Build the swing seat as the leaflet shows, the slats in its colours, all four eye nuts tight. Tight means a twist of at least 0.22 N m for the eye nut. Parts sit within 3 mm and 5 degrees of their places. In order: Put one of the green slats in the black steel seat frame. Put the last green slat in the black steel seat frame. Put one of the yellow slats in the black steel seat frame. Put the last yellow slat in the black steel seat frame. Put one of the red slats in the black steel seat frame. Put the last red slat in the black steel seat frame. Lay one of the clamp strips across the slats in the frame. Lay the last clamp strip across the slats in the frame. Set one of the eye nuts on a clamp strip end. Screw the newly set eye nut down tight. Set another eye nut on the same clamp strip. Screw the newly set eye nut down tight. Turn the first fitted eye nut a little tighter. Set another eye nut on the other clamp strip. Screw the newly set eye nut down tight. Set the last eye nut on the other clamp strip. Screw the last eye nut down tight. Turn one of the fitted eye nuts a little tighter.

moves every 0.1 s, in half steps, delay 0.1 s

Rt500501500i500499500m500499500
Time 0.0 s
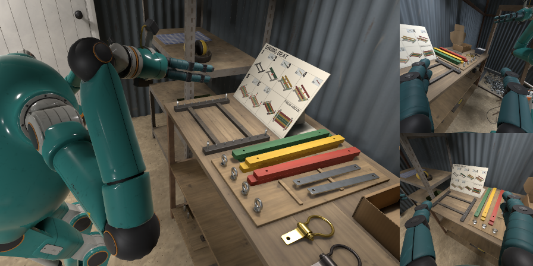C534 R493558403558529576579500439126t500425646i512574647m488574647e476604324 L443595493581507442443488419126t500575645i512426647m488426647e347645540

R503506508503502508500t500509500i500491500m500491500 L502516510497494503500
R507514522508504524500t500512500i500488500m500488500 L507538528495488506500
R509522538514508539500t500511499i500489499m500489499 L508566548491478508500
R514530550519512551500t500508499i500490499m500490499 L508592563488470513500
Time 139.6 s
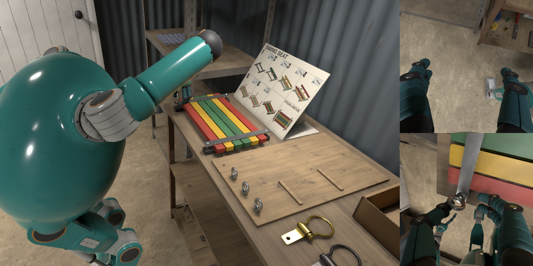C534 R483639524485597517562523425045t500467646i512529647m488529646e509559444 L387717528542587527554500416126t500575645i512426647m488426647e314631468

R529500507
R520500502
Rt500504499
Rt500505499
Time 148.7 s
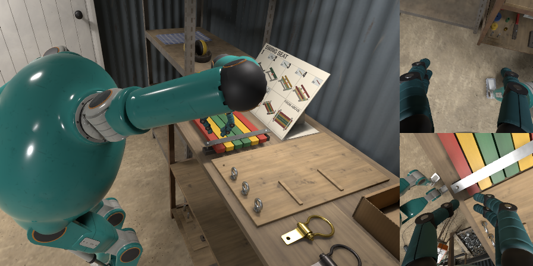C534 R522628437498600508600502505025t500478645i512521647m488521647e521554359 L387717528542587527554500416126t500575645i512426647m488426647e314630468

R554506385487466497500e465530416
R548512395489468498500
R539518414491472498500
R524532452494480498500
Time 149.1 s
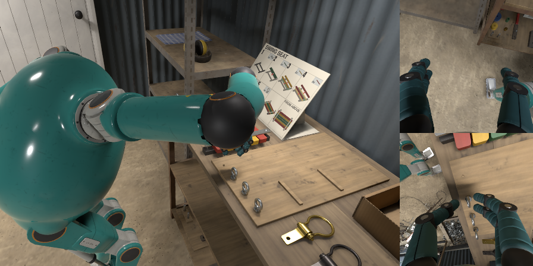C534 R532631415498600501596501528025t500478645i512521647m488521647e514561343 L388717528542587527554500416126t500575645i512426647m488426647e314631468

R510542482497488497500
R503530497
R500512500
hold
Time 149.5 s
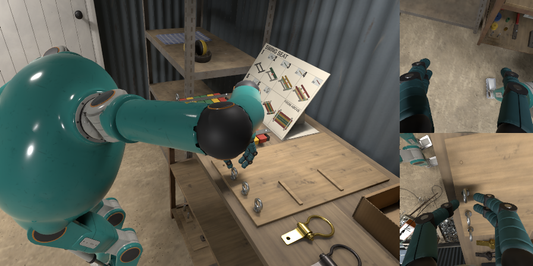C534 R534637413499600500594501533025t500478645i512521647m488521647e514562342 L387717528542587527554500416126t500575645i512426647m488426647e314631468

hold
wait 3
R499516501500490500500
R496532502500482500500
R497536500500486500500
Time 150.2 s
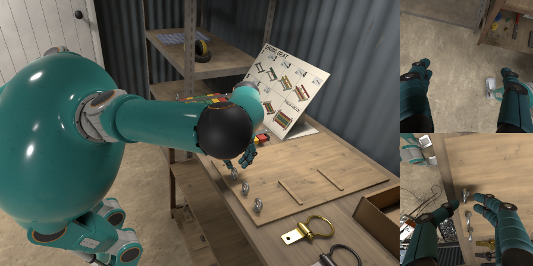C534 R534639413500600500593501538025t500478645i512521647m488521647e515563343 L387717528542587527554500416126t500575645i512426647m488426647e314631468

R499532499
R499530499
R500528500
R500518500
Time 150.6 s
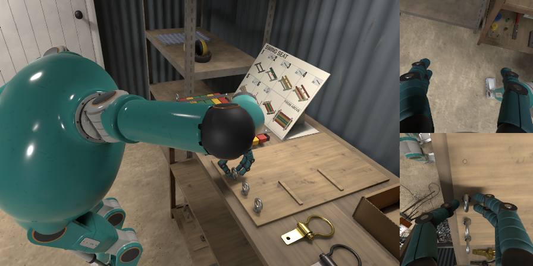C534 R533646413499600500591501542025t500478645i512521647m488521647e516564344 L387717528542587527554500416126t500575645i512426647m488426647e314631468

hold
hold
hold
Rt500505500i500494500m500495500
hold
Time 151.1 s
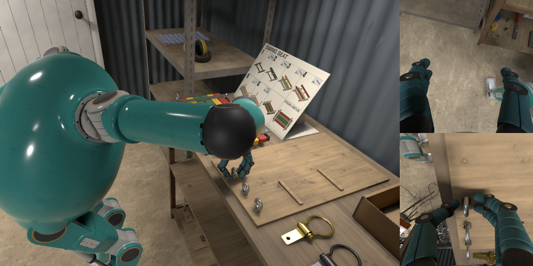C534 R533648413499600500591501542025t500478645i512521647m488521647e516564344 L387717528542587527554500416126t500575645i512426647m488426647e314631468

Rt500505500i500494500m500495500
Rt500505500i500494500m500495500
Rt500505500i500494500m500495500
Rt500505500i500494500m500495500
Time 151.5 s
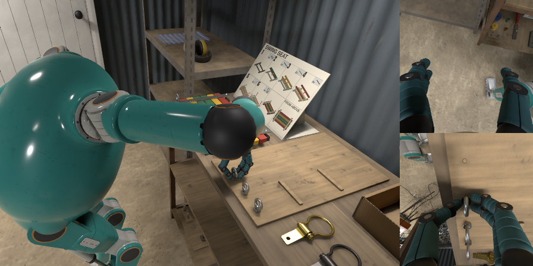C534 R533648413499600500591501542012t500485646i512513647m488514647e516564344 L387717528542587527554500416126t500575645i512426647m488426647e314631468

Rt500499500i500494499m500495500
Rt500499500i500499499m500495500
Rm500494500
Rm500494500
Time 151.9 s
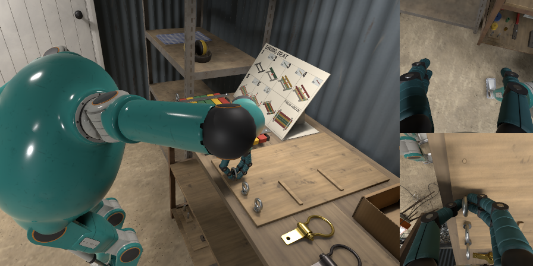C534 R533648413500600500591501542007t500485646i512510647m488509647e516564344 L387717528542587527554500416126t500575645i512426647m488426647e314631468

Rt500508497i500493498m500495497
Rt500513494i500489496m500491495
R500500500t500515493i500487495m500489494
R500496500t500512495i500490496m500490495
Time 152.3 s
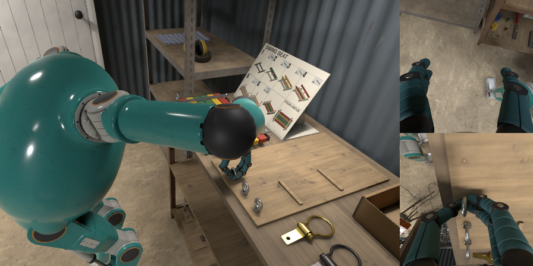C534 R533648413499600500591501541002t500488645i512508646m488508647e516564344 L387717528542587527554500416126t500575645i512426647m488426647e314631468

R500488500
R500478500t500512495i500489495m500489495
R500468500
R499458501
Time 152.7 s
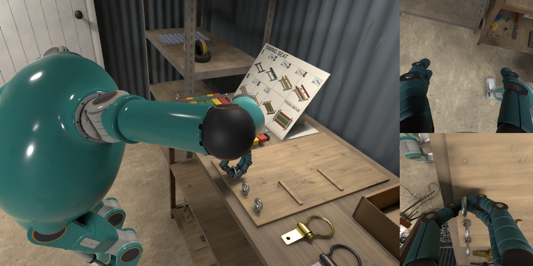C534 R533644413500600500591500542002t500488645i512508646m488508647e515563343 L388717528542587527554500416126t500575645i512426647m488426647e314631468

R502450513500504500500t500514493i500487494m500487494
R508440536501510501500t500515493e510474528
R515446570499520501500i500486494
R522464605500530500500m500486493
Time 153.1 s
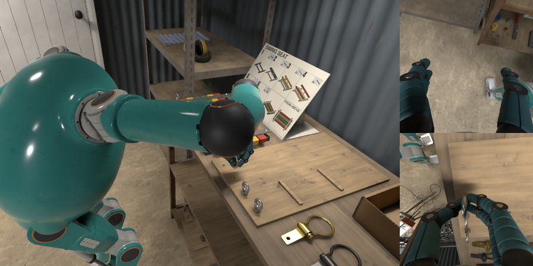C534 R534633418499600500593500537002t500489644i512508646m488508647e518558349 L388717528542587527554500416126t500575645i512426647m488426647e314631468

R524482626500536500500t500516493i500486493
R526488627500538500500t500516492i500485493
R525488629500538500500e530482629
R525490629501538499500e517484628
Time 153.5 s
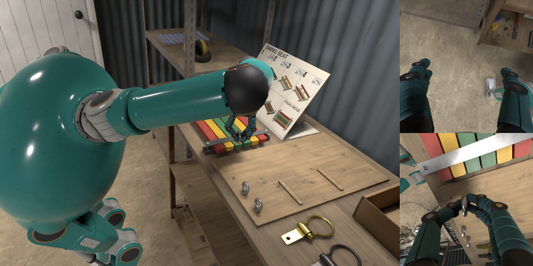C534 R540629445499600499599501510002t500489644i512508647m488508647e527553377 L388717528542587527554500416126t500575645i512426647m488426647e314631468

R526492627501538499500e509494626
R526496625501538499500e502506625
R526498625501536499500e493516625
R524500623501536499500e484522630
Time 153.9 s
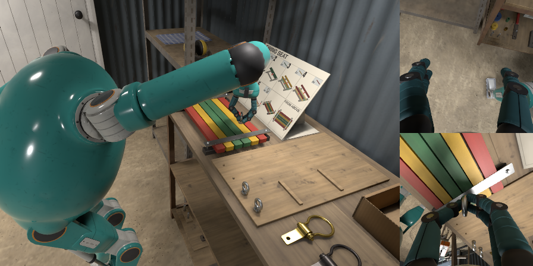C534 R545628473499600499598501481001t500489644i512508647m488508647e527554405 L388717528542587527554500416126t500575645i512426647m488426647e314631468

R522500608501532499500
R518500583501526499500
R511500547501516499500
R505500518
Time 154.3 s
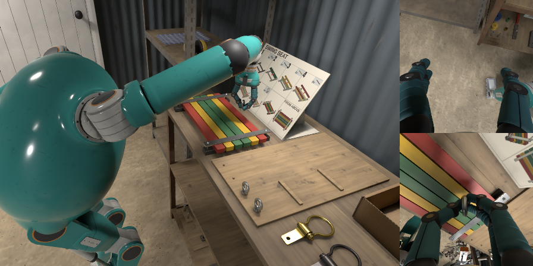C534 R549628494499600499592501460001t500489644i512508647m488508647e523560425 L387717528542587527554500416126t500575645i512426647m488426647e314631468

Rt500516493i500484492
hold
R500498500
B501502501
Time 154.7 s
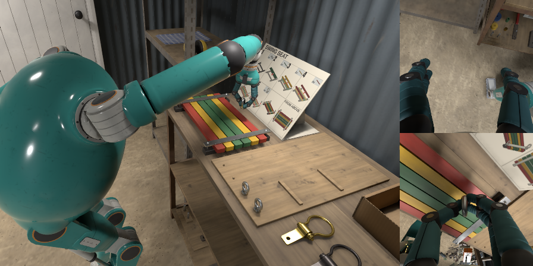C534 R549628495500600500591500459001t500489645i512508647m488508647e523560426 L388717528542587527554500416126t500575645i512426647m488426647e314631468

B504507504
B509514509
B514521514
B518526518
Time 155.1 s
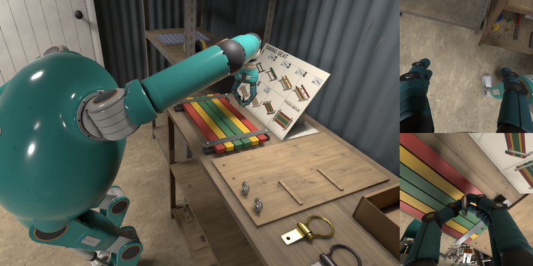C534 R548627502500600500592500461001t500489645i512508647m488508647e523560435 L386716532542587528556500417126t500575645i512426647m488426647e313631473

B520530520
B521533522
B521533522
B520532521
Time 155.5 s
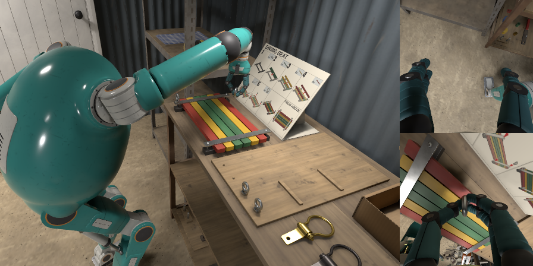C534 R543627528500600500594500467001t500489645i512508647m488508647e522560459 L379717547540587530561500420126t500575645i512426647m488426647e311631483

B519529519
B516524516
B512519513
R500500497501500501500 B508512508
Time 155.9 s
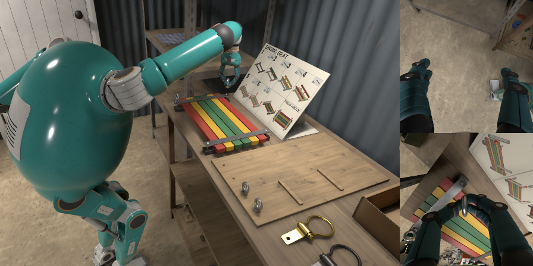C534 R537628550500600499596500472001t500489645i512508647m488508647e520560479 L372717560538587532565500424126t500575645i512426647m488426647e308630492

Ri500483491
hold
hold
hold
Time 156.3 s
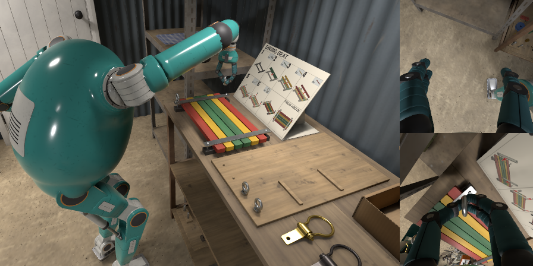C534 R536628553499600500596501473001t500489645i512508646m488508647e520560480 L371717562538587533566500425126t500575645i512426647m488426647e307631492

R500500503
hold
hold
hold
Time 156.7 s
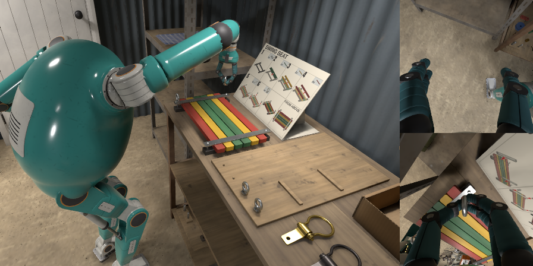C534 R536628553499600500596501473001t500489645i512508646m488508647e520560480 L371717562538587533566500425126t500575645i512426647m488426647e307631492

Rm500487494
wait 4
R505518497
R510536495
R508540497
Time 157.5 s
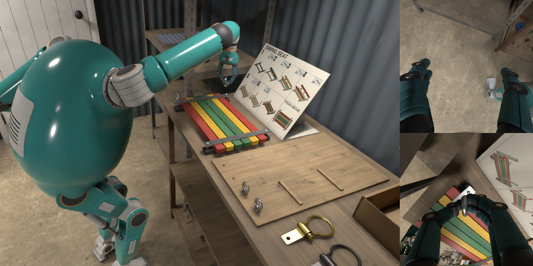C534 R537632553499600500596501473001t500489645i512508646m488508647e521562480 L371717562538587533566500425126t500575645i512426647m488426647e307631492

R504530498
R501516499
Rt500515493i500482490
hold
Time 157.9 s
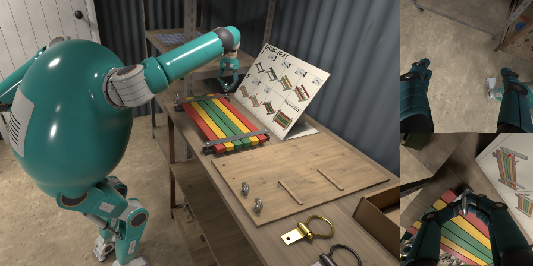C534 R537636552499600500596501473001t500489645i512508646m488508647e522564480 L371717562538587533566500425126t500575645i512426647m488426647e307631492

R500500500
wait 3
R500502500
R500506500
R500508500
R500510500
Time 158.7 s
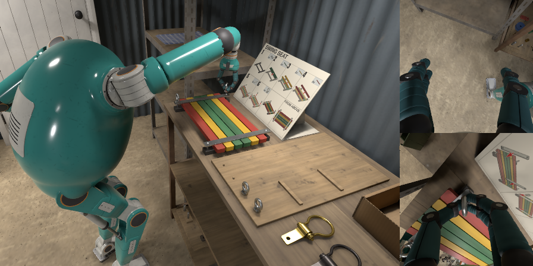C534 R538637552499600500596501473001t500489645i512508646m488508647e522564480 L371717562538587533566500425126t500575645i512426647m488426647e307631492

R500510500
R500508500
R499508501
R499508501
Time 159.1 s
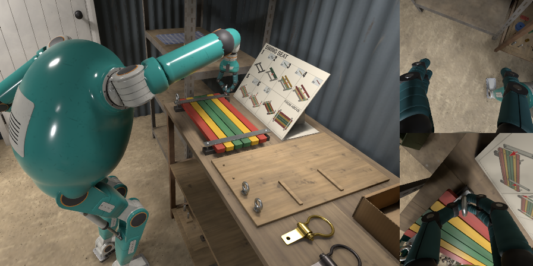C534 R538639552499600500596501473001t500489645i512507646m488508647e522565480 L371717562538587533566500425126t500575645i512426647m488426647e307631492

R497508500499500501500
R499498499500500500500
hold
hold
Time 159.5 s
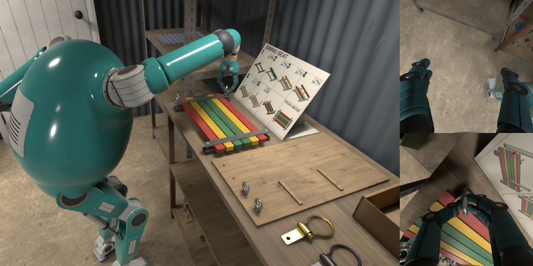C534 R538639552499600500596501473001t500489645i512507646m488508647e522565480 L371717562538587533566500425126t500575645i512426647m488426647e307631492

hold
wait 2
R497502500497546500500
R497504500497592500500
R496504499499610499500
